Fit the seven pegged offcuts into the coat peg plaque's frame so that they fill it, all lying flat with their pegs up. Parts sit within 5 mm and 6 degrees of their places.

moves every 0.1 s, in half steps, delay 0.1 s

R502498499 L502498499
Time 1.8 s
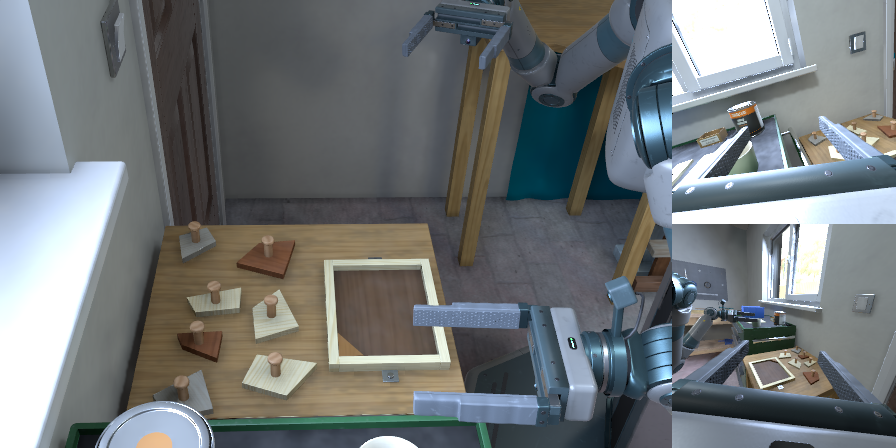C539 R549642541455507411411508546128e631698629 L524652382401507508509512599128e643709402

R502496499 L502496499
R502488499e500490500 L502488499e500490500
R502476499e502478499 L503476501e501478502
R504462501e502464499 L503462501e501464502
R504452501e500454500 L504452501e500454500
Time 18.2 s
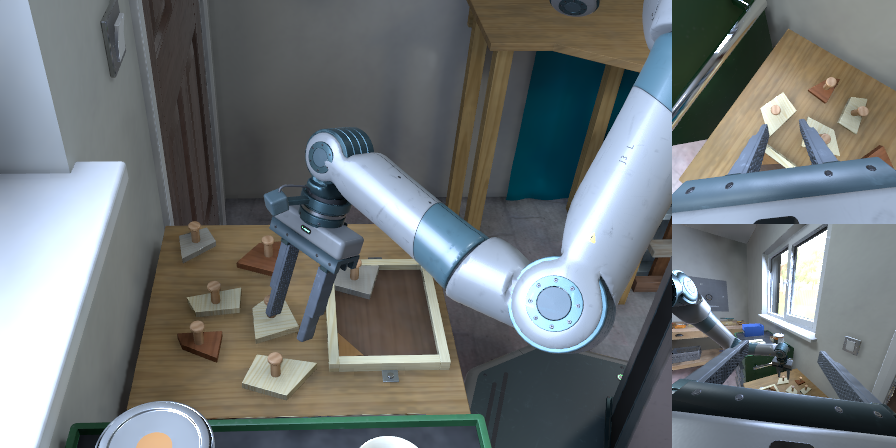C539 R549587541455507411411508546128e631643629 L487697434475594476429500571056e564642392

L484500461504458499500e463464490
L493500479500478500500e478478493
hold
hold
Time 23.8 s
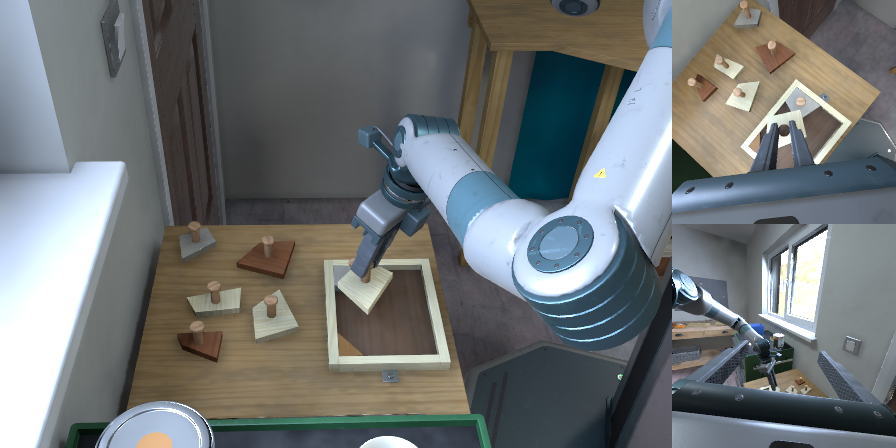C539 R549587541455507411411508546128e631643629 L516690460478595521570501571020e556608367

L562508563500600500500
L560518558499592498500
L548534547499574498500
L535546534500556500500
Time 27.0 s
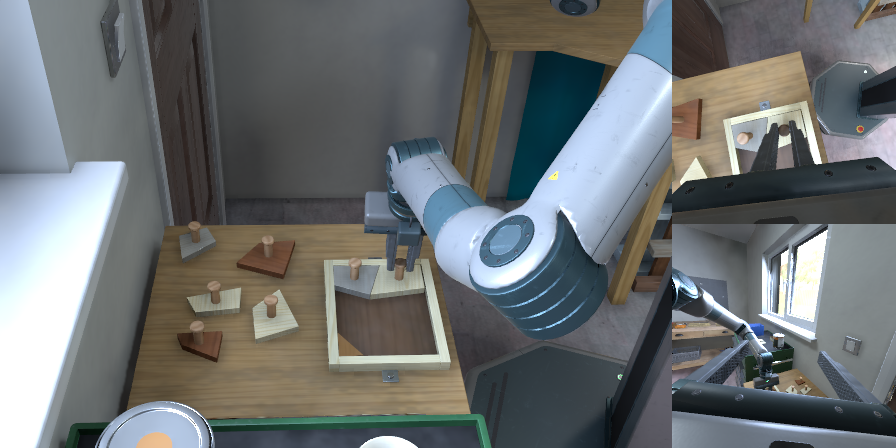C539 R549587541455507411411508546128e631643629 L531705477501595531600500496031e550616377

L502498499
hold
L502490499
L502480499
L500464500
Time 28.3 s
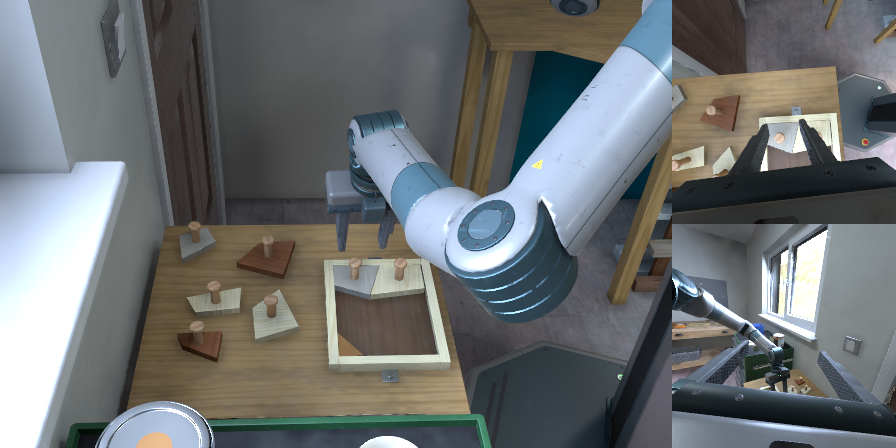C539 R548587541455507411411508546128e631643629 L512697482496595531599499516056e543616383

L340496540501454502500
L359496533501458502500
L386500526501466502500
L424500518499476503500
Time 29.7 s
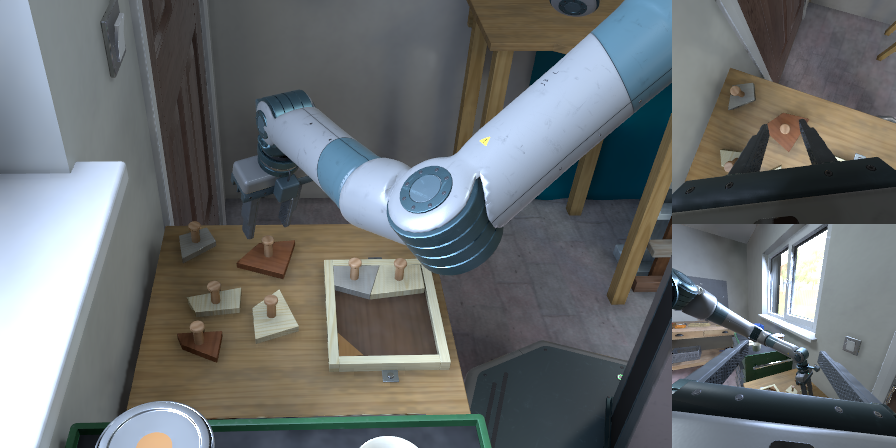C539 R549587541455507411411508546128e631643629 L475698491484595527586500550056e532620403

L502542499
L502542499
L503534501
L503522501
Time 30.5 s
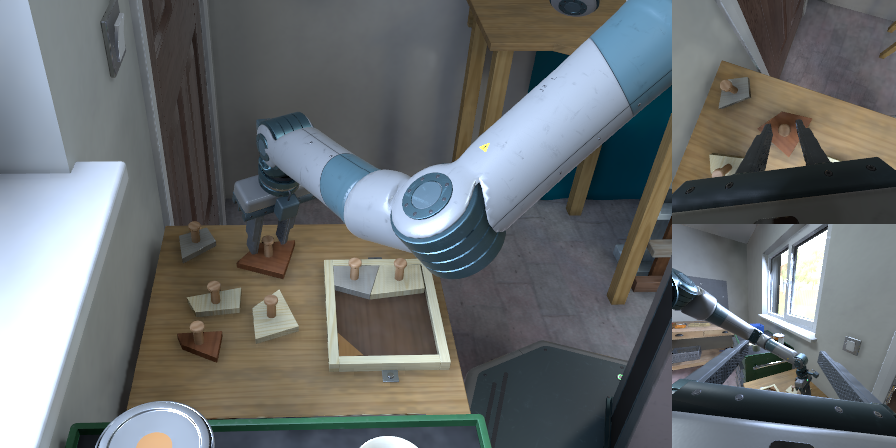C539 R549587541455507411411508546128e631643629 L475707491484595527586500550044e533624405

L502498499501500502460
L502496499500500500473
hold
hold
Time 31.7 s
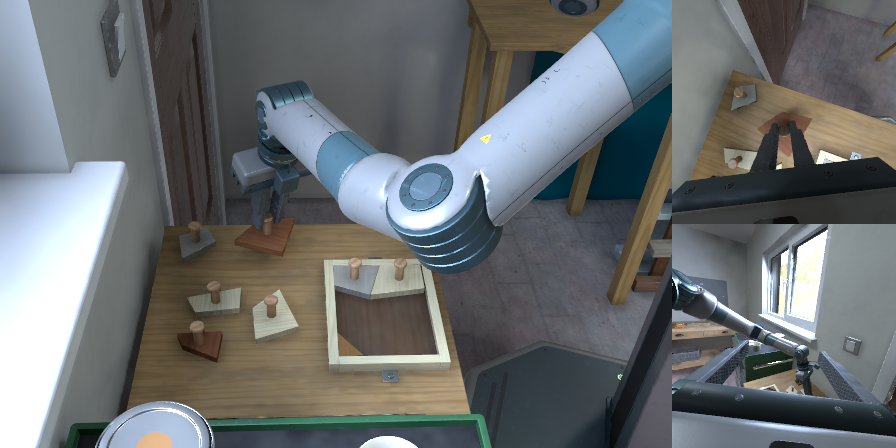C539 R549587541455507411411508546128e631643629 L475693491484595527586500550020e532619402

L503490501
hold
hold
hold
L511496494501490502500
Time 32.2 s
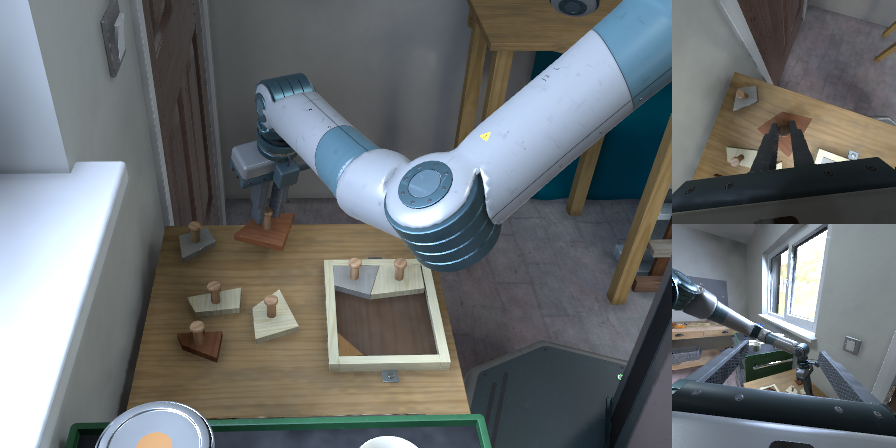C539 R549587541455507411411508546128e631643629 L475691491484595527586500550020e531618401

L521494488501480502500
L544494474501458502500
L563494462502438499500
L586496449502418499500
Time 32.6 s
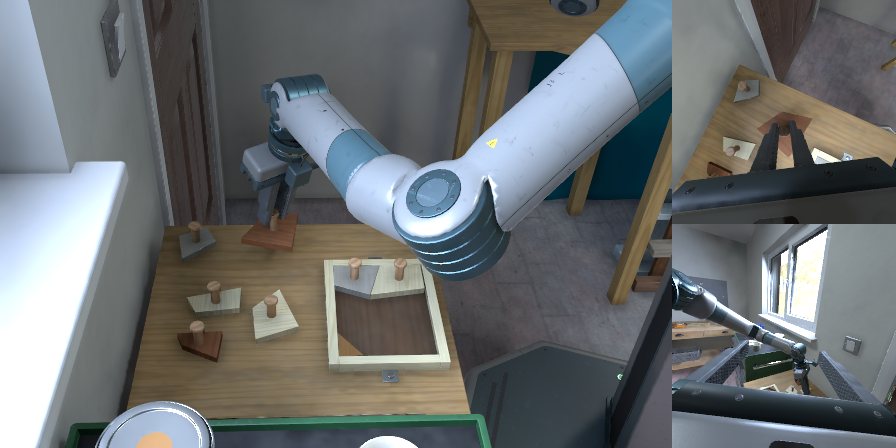C539 R548587541455507411411508546128e631643629 L479691489480595525578500562020e533619399

L599496443500404500500
L608498438500396500500
L609498435500392500500
L613500434500392500500e559552494
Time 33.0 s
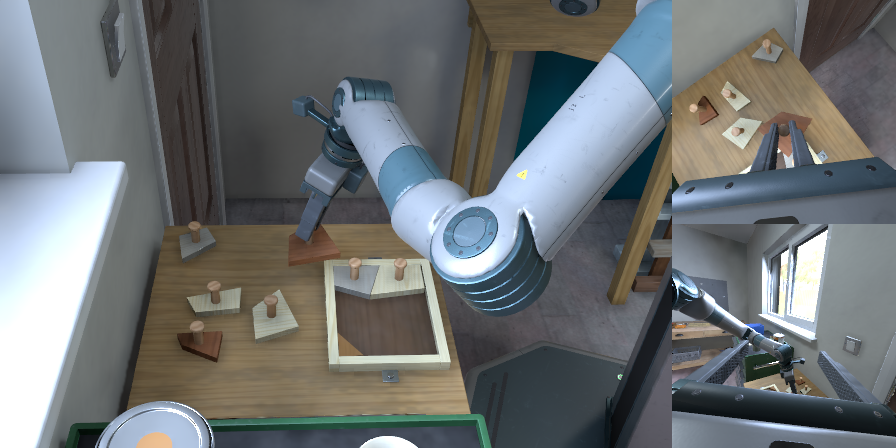C539 R549587541455507411411508546128e631643629 L492691480471595514542499591020e543625392

L613500434500390500500e558554503
L615500433500390500500e542542507
L615502433497390499500e520520504
L609508435497396499500e500500500
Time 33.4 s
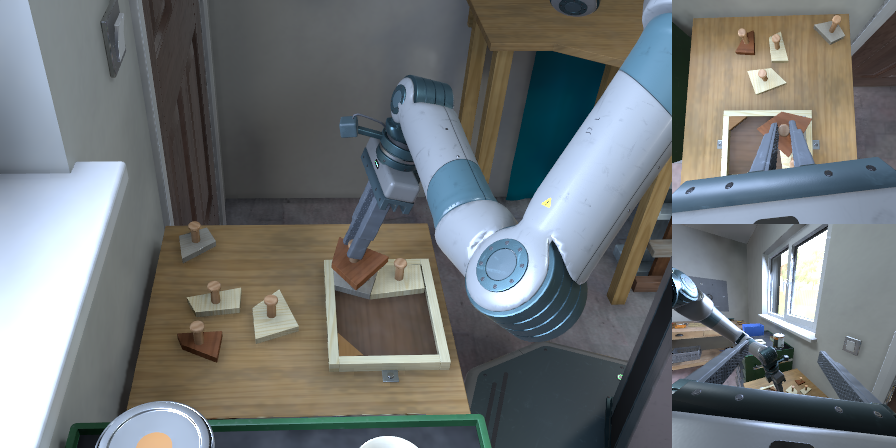C539 R549587541455507411411508546128e631643629 L513691468468595493474498597020e553633390

L602520440497404499500e490490497
L583536452497422499500e490488495
L564550463497440499500e489488498
L539548478499464498500e487488500
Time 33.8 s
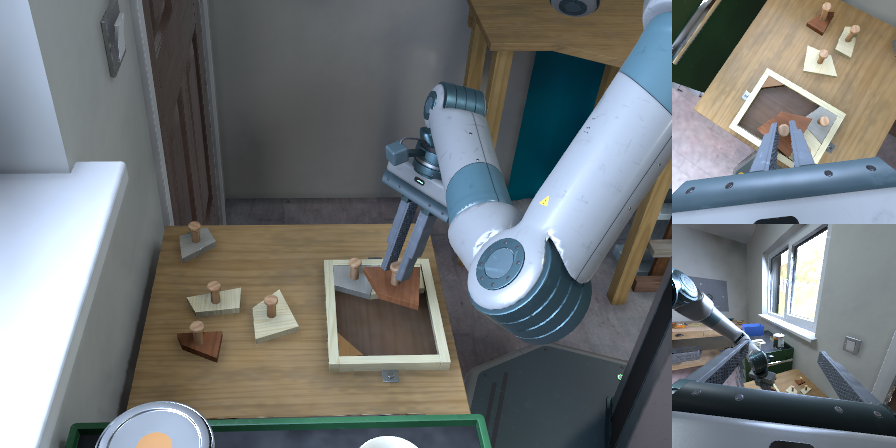C539 R549587541455507411411508546128e631643629 L527694459475595479433498574020e553632389

L521538488e487490500
L509522495
hold
hold
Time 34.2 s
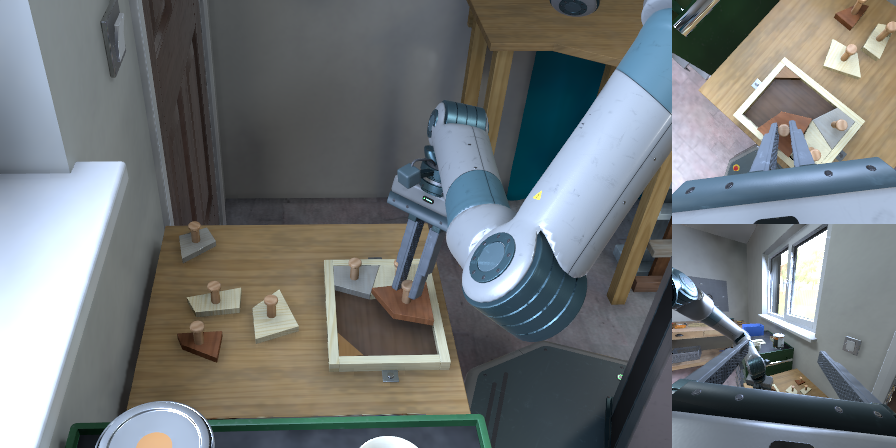C539 R549587541455507411411508546128e631643629 L532701456479595475422499563020e552631389

L502498499
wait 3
L502500499
L502502499
L502506499498500501500
L502508499
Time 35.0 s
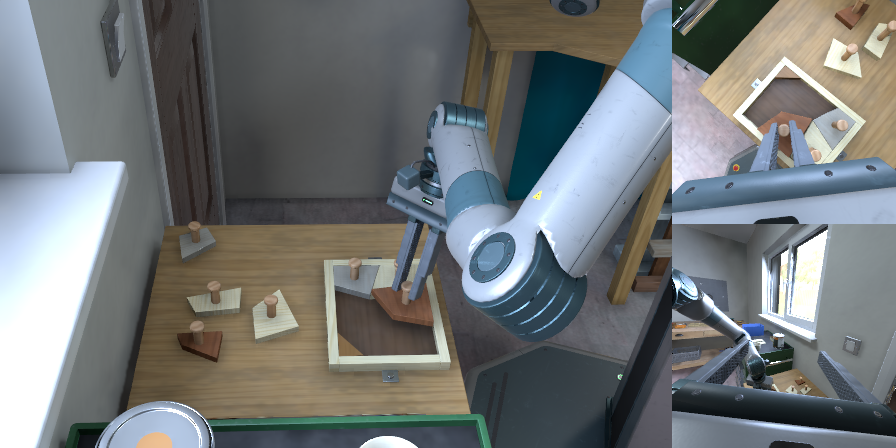C539 R549587541455507411411508546128e631643629 L532701456479595475422499563020e552630389

L502510499
L502510499
L503510501
L503510503
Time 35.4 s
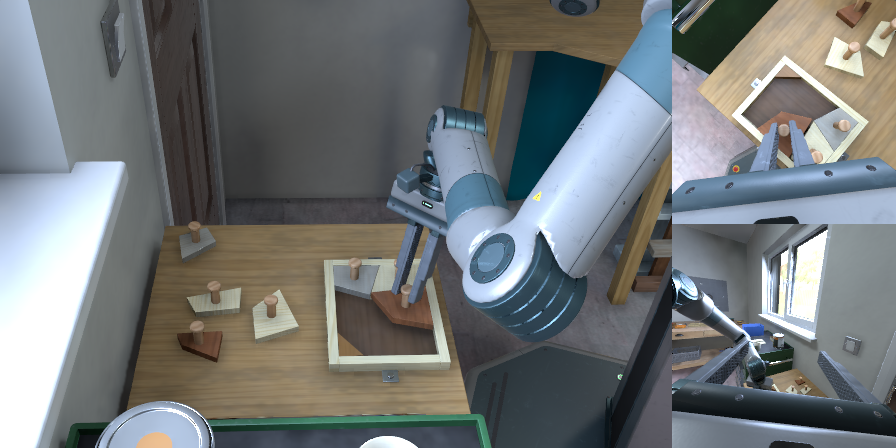C539 R549587541455507411411508546128e631643629 L532703456479594474422500562020e552631389

L504510505
L504508507
L504506507
L504504507
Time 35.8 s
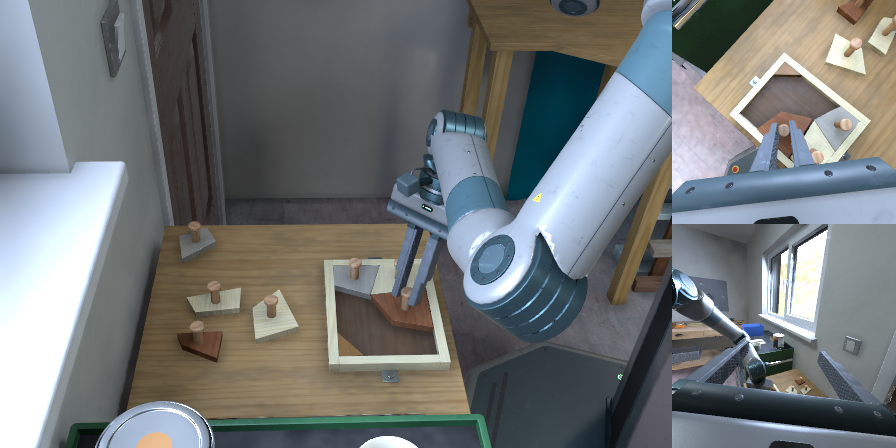C539 R549587541455507411411508546128e631643629 L532705457479594474422500562020e552632390

L504502505
hold
L503500501
hold
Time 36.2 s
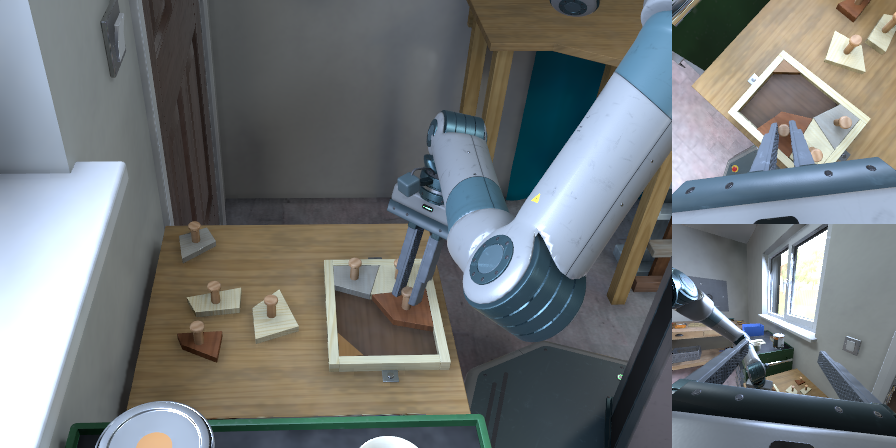C539 R549587541455507411411508546128e631643629 L532705458479594474422500562020e552633391

hold
L503500501500500500518
hold
hold
hold
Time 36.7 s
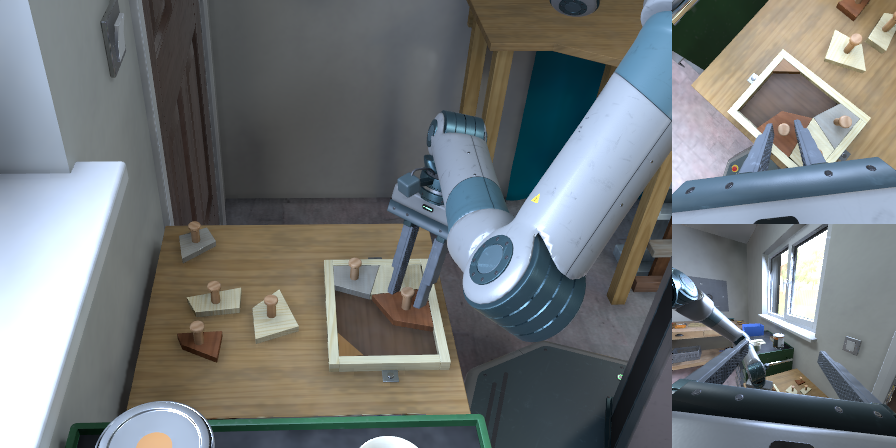C539 R549587541455507411411508546128e631643629 L532706458479594475422500563038e552633391

L502494499
L502486499
L499472498
L497456499
L485454494500498500500
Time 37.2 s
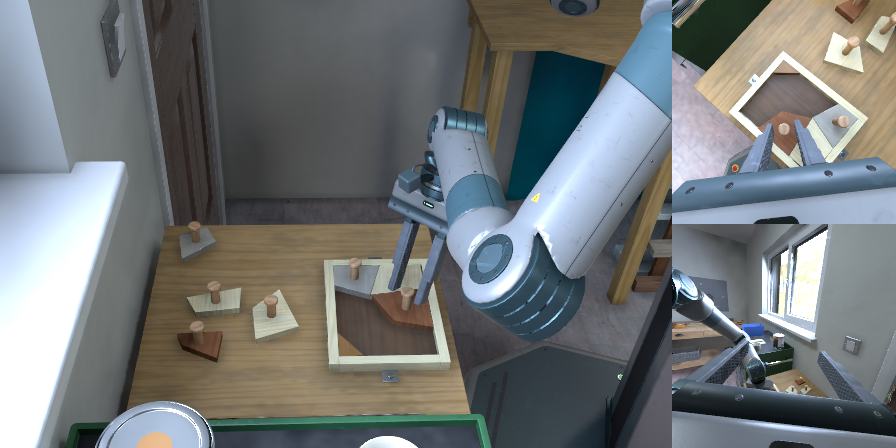C539 R549587541455507411411508546128e631643629 L532703458479594475422500563038e552633391

L464462489501494502500
L432476481499488503503
L400488473496482501500e467472503
L370494466496478501508e459468510
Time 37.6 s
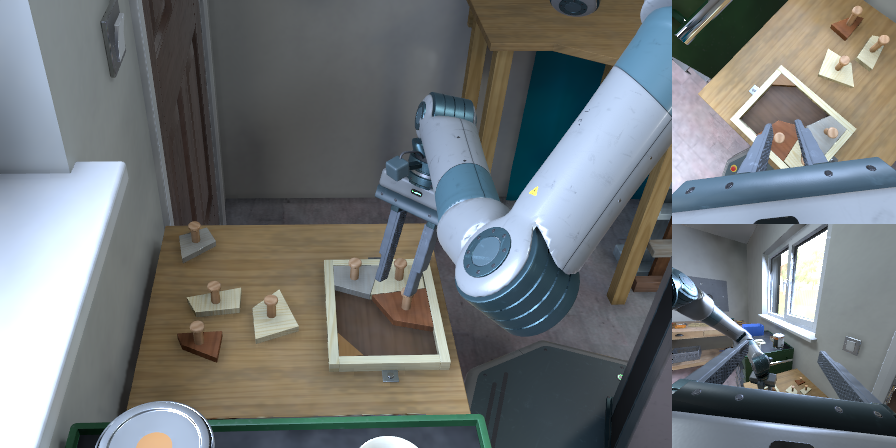C539 R549587541455507411411508546128e631643629 L525698456480594474419499559041e550630390

L352496462496476501500e455468516
L342496459497474503507e455472522
L340496458497474503500
L340496458495474504500
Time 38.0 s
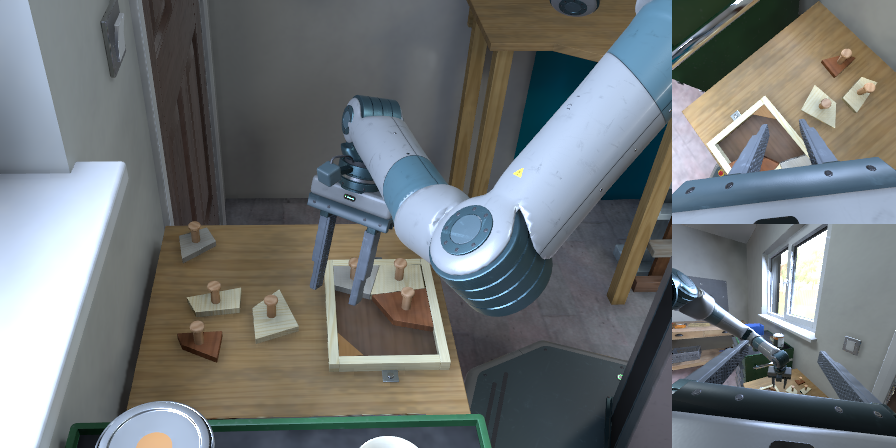C539 R548587541455507411411508546128e631643629 L500697450484593469412500547056e543625392

L340496458495474504500
L342496457495474504500
L344496458495474504500
L360496461495476504500
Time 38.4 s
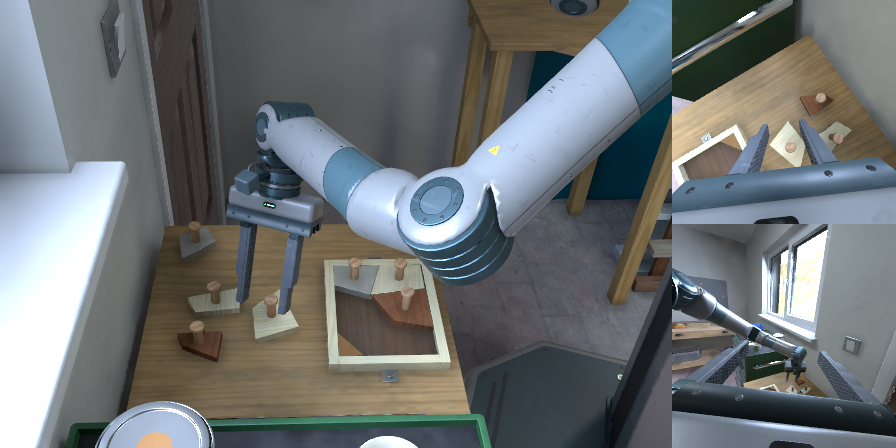C539 R549587541455507411411508546128e631643629 L474697443488592464406501533056e535622400

L382498471497482503500
L416500478498488505500
L449500488499492504500
L477502493
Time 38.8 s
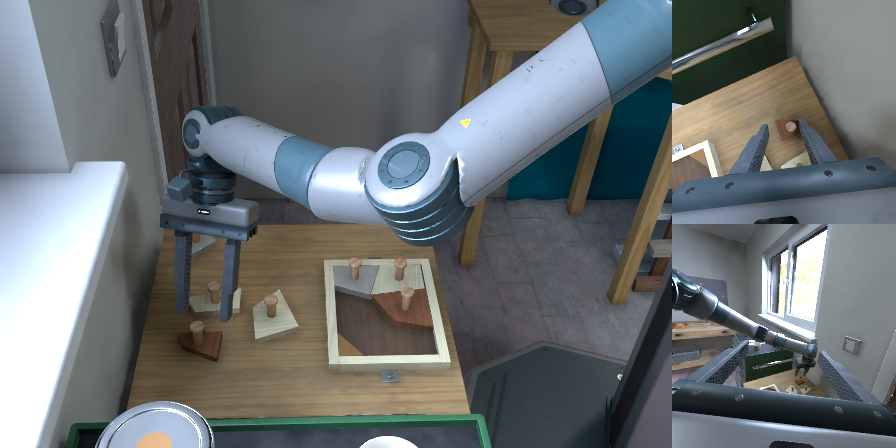C539 R548587541455507411411508546128e631643629 L455698439492592461403501523056e526619412

L490500497
hold
hold
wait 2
L502514499498502501500
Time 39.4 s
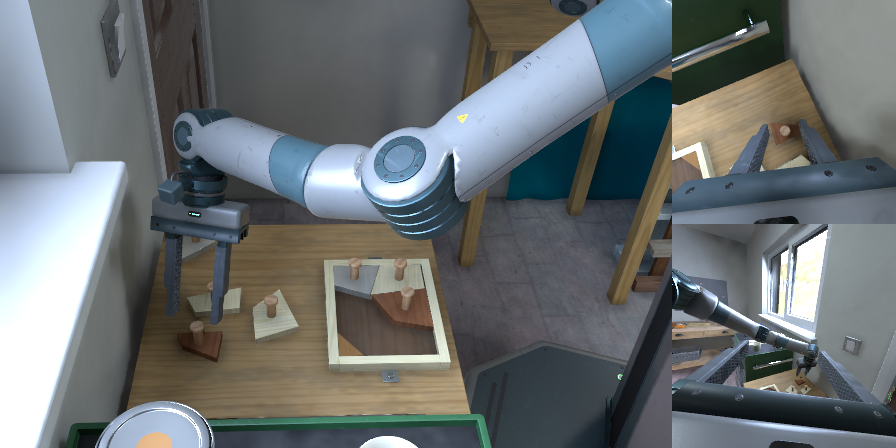C539 R549587541455507411411508546128e631643629 L452698438491592461402500521056e525618414

L502530499498502501488
L502542499
L502542499
L500534500
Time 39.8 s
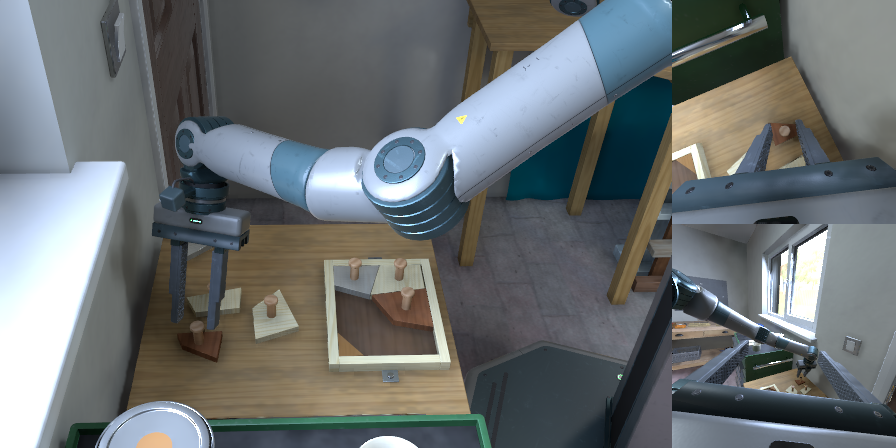C539 R549587541455507411411508546128e631643629 L452702438491591460403500522044e525620416

L502522499
L503512501
L503504501
hold
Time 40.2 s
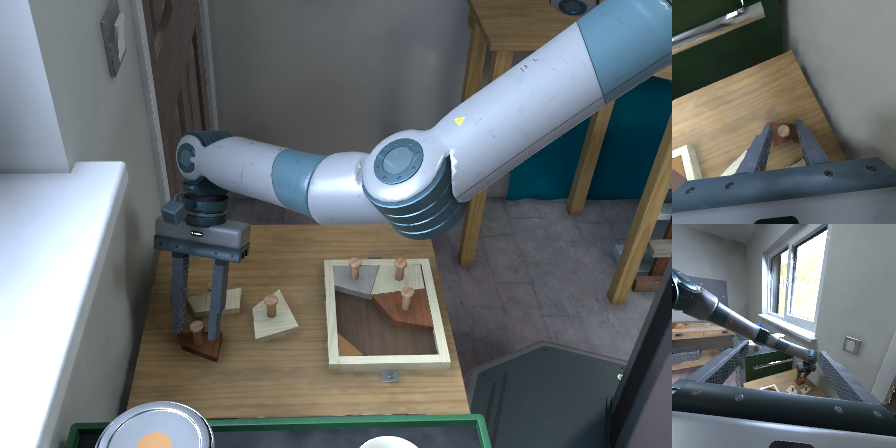C539 R549587541455507411411508546128e631643629 L452707438491591460403500522044e526622418

L502498499500500500460
L502498499500500500460
L502496499500500500476
hold
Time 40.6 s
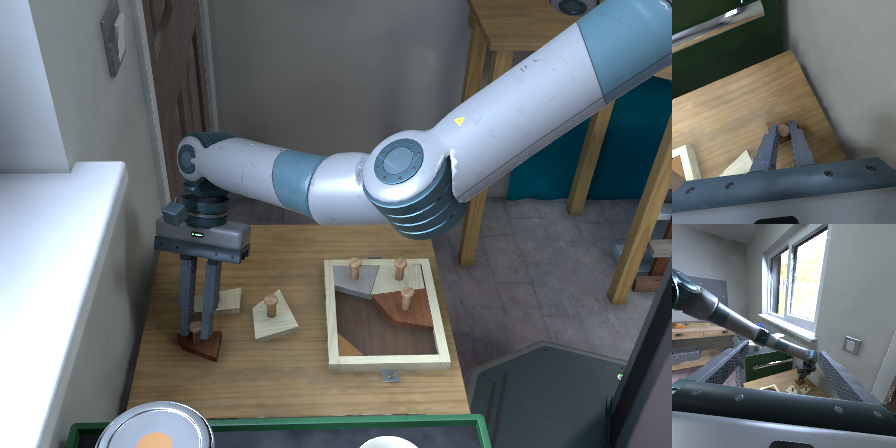C539 R549587541455507411411508546128e631643629 L452707438491591460403500522020e526622418

L502494499
L502484499
L502468499
L503448501
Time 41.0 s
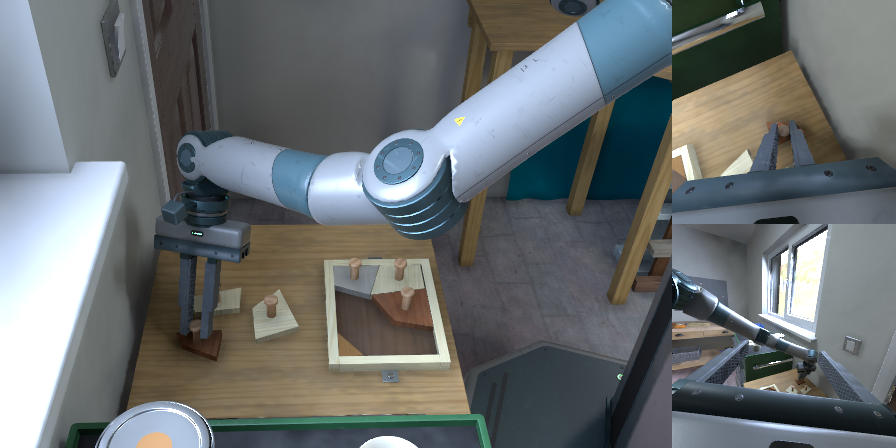C539 R549587541455507411411508546128e631643629 L452706438491591460403500522020e526621418

L503432501
L502426499
L502432499
L504454499
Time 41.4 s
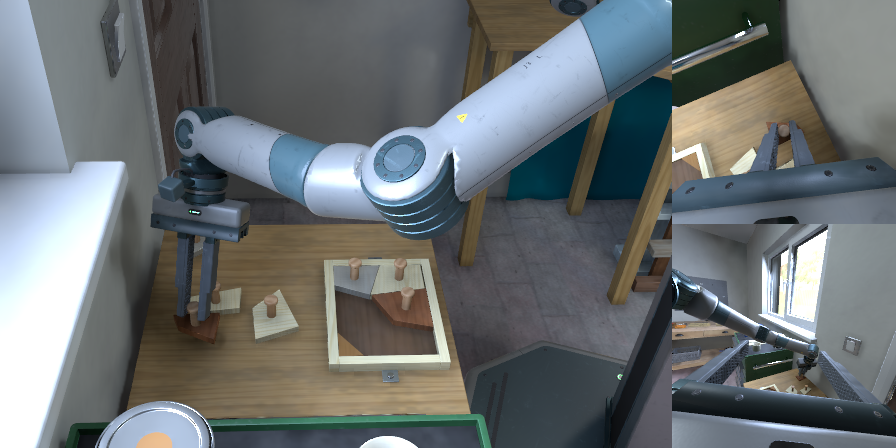C539 R549587541455507411411508546128e631643629 L452696439490591460403499523020e525618414

hold
L502490499
hold
hold
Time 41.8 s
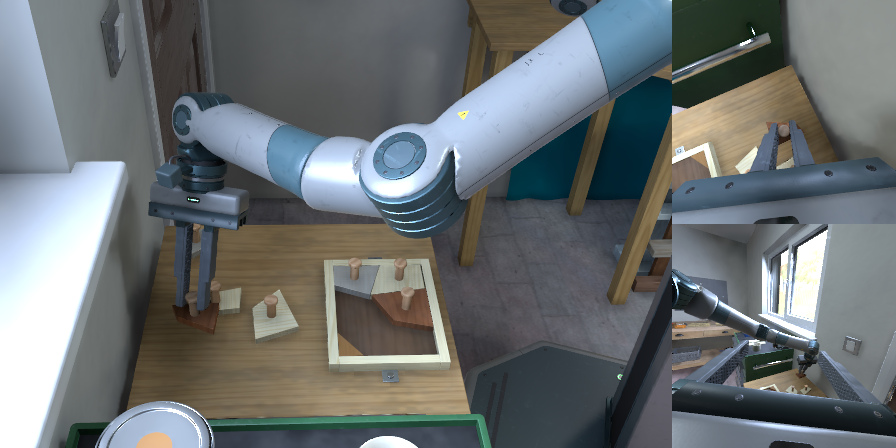C539 R549587541455507411411508546128e631643629 L452692438491591460403500522020e524616412

hold
hold
L507496502500508500500
L515494506500518500500
L527492510500538500500
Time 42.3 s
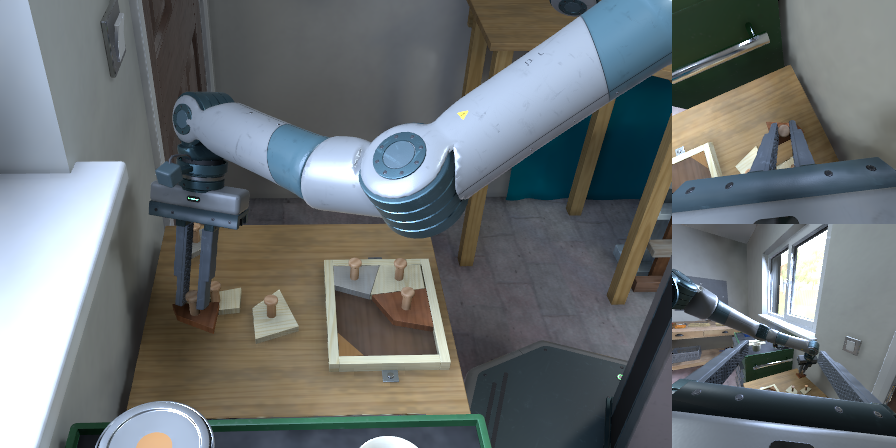C539 R549587541455507411411508546128e631643629 L452692439490591460403500524020e524616412

L541492515500558500500
L553494520500578500500
L563496525500592500500
L569498529499600498500
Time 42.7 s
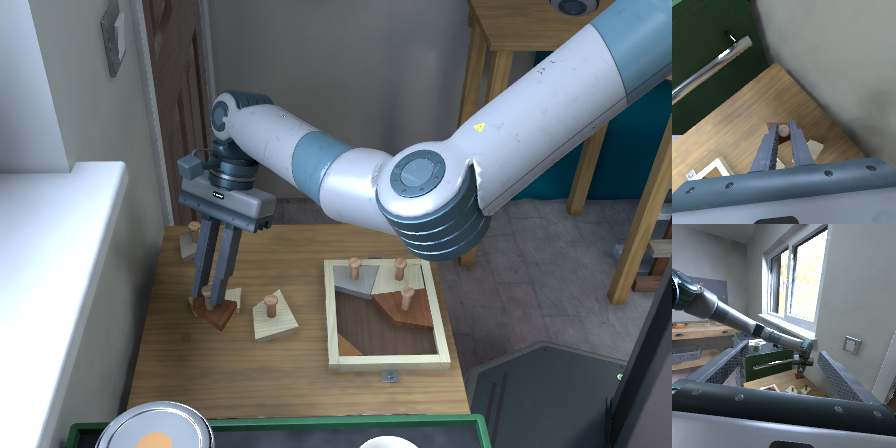C539 R549587541455507411411508545128e631643629 L459691441477591466417500555020e529616403

L572498530499604498500
L572500532499606498500e544460411
L574500532501606497500
L575500534501606497500
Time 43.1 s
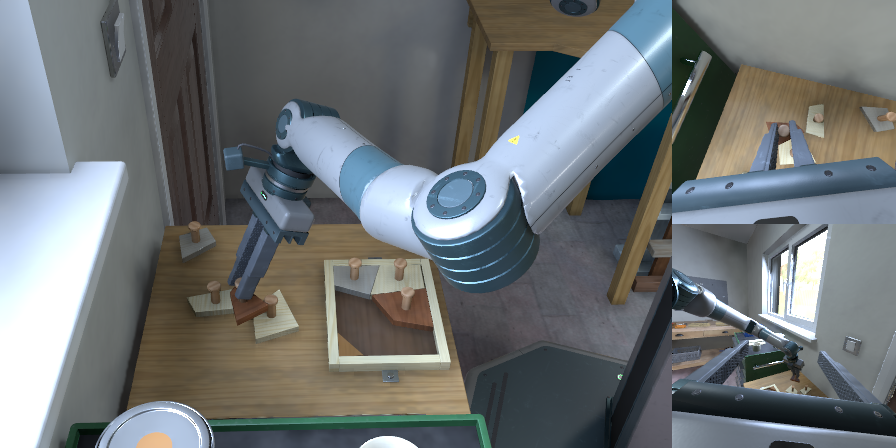C539 R549587541455507411411508546128e631643629 L470691446462591483462501592020e536611387

L575498534501606497500
L575498534502606499500
L574498532502606499500
L576498531502606499500e526446453
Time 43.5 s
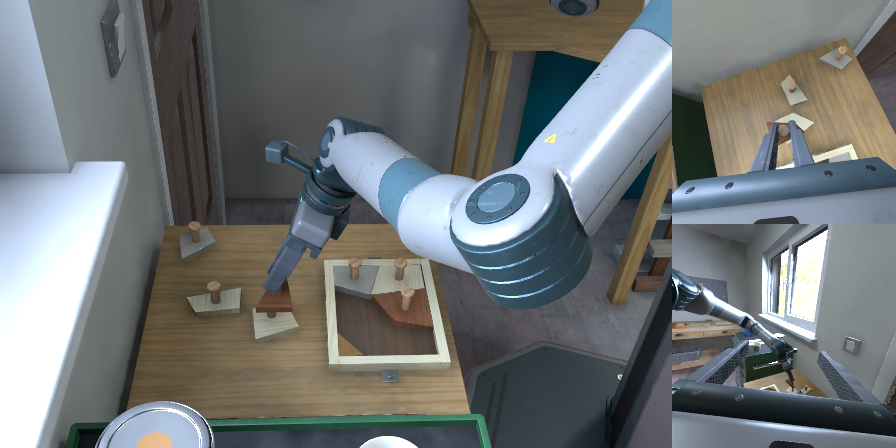C539 R549587541455507411411508546128e631643629 L482691451460591508521501598020e543604374

L576498531502606499500e517446463
L576496531502604499500
L576498531502604499500
L576496531502606499500
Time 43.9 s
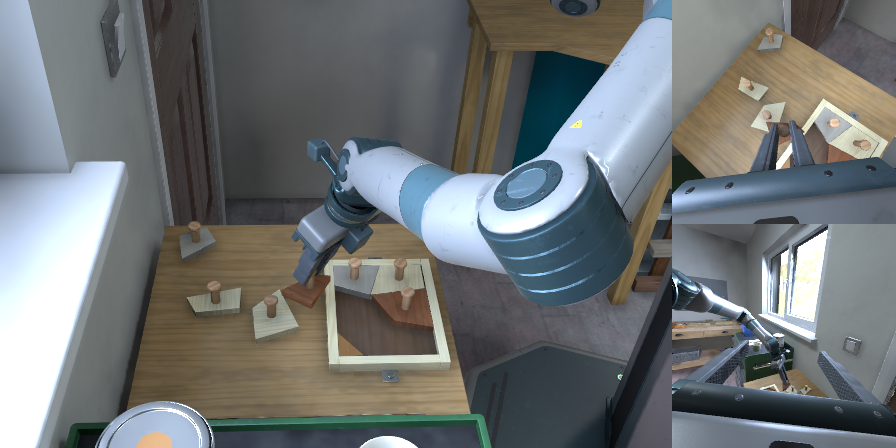C539 R549587541455507411411508546128e631643629 L495691456472591529573501569020e547595367

L576500531500606500500
L571508528500600500500
L565518524500590500500
L553534520502574499500
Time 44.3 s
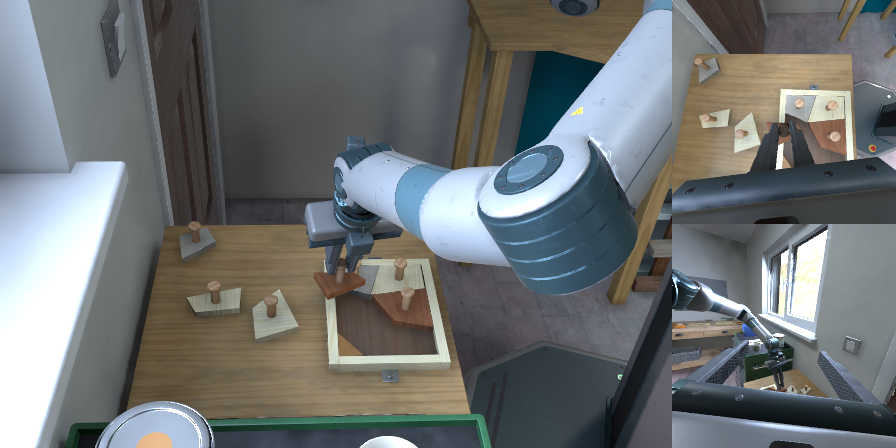C539 R549587541455507411411508546128e631643629 L506692460490591539597501523020e546591366

L541546515502554499500e476520527
L524546509500534500500
L512534504
L505520502
